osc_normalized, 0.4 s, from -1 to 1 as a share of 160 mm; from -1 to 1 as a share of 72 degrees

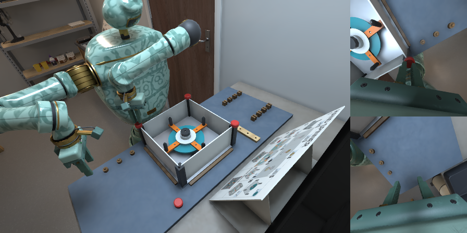R 422 -374 1000, 0 0 -100, 94 -35 0, 46. L 314 -142 977, 0 0 -100, -70 -72 0, 12. Base. Camera 893 -313 1452, -65 40 -65, 62 78 -13

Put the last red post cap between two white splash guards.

[0.000, 0.000, 0.000, 0.000, 0.000, 0.000, 0.17, 0.066, 0.293, 0.125, -0.001, -0.001, 0.381, 0.16, 0.000, 0.000, 0.000]
